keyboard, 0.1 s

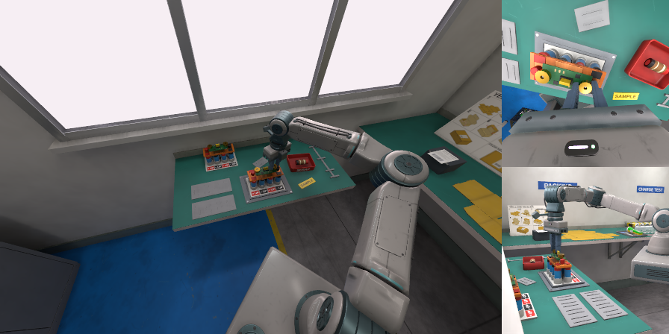R 105 570 492, -1 100 0, 82 1 57, 24. Base. Head 32 50. Camera 694, 0 76 65, 100 0 0

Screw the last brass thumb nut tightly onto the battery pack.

> d1 e7 x8
